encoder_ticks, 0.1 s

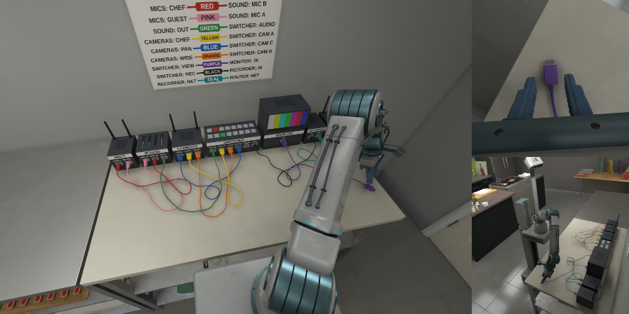R joints 34 56 -23 80 -8 51 104, 384 -507 62, -36 -24 -90, -55 84 0, 34. Torso joints 587. Base. Camera 1 135 737, 66 -13 -74, -20 -98 0
2439,2680,1785,2956,1957,2628,3226,34,587,0,0,2048

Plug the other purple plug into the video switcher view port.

2445,2713,1785,2952,1964,2603,3233,34,587,0,0,2048
